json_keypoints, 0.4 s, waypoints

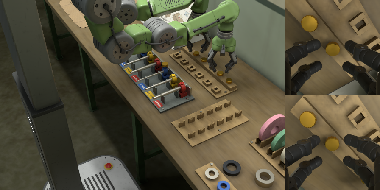R 598 -163 71, -1 0 -100, -77 64 0, 33, tips 19 -25 147, 18 24 146, -18 24 147, -18 -24 147. L 598 10 71, 0 0 -100, -77 64 0, 34, tips 18 25 146, 18 -25 146, -18 -24 146, -18 24 146. Base. Camera -245 -1126 1001, 34 68 -65, 88 -48 -4
{"right": {"points": [598.6, -162.7, 191.0, 618.0, -180.1, 70.9, 577.4, -146.0, 71.1], "thumb": [18.5, -24.8, 146.8], "index": [18.4, 24.2, 146.5], "middle": [-18.4, 24.1, 146.6], "ring": [-18.4, -24.5, 146.8]}, "left": {"points": [598.1, 10.3, 190.5, 577.2, 27.4, 70.6, 618.1, -7.0, 70.5], "thumb": [18.3, 24.7, 146.3], "index": [18.4, -24.9, 146.5], "middle": [-18.4, -23.9, 146.3], "ring": [-18.4, 24.1, 146.3]}, "base": [0.0, 0.0, 0.000]}

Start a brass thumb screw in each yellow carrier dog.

{"right": {"points": [599.2, -162.0, 172.3, 613.3, -175.0, 52.2, 583.2, -149.6, 52.4], "thumb": [18.5, -16.0, 146.8], "index": [18.4, 17.6, 146.5], "middle": [-18.4, 17.1, 146.6], "ring": [-18.4, -16.2, 146.9]}, "left": {"points": [599.0, 11.2, 171.9, 582.6, 24.6, 52.0, 614.7, -2.5, 51.9], "thumb": [18.3, 18.9, 146.3], "index": [18.4, -17.7, 146.5], "middle": [-18.4, -18.5, 146.3], "ring": [-18.4, 18.7, 146.2]}}
